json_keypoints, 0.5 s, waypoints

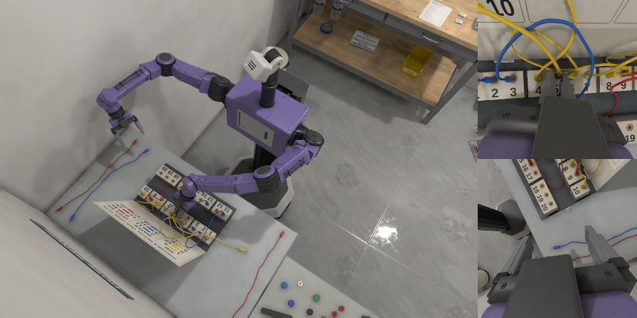R 475 -448 1090, 13 51 -85, 97 -26 0, 93. L 607 -85 944, 53 -10 -84, -17 -99 0, 11. Base. Camera 829 405 2477, -36 -25 -90, -59 81 1
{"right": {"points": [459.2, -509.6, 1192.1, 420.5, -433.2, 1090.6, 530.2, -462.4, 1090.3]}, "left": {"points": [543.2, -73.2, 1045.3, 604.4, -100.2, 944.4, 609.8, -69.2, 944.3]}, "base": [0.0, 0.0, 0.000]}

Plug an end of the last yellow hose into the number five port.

{"right": {"points": [459.1, -509.5, 1192.2, 420.4, -433.1, 1090.7, 530.1, -462.3, 1090.4]}, "left": {"points": [540.9, -71.8, 1021.6, 603.0, -93.2, 920.6, 606.5, -73.1, 920.6]}}
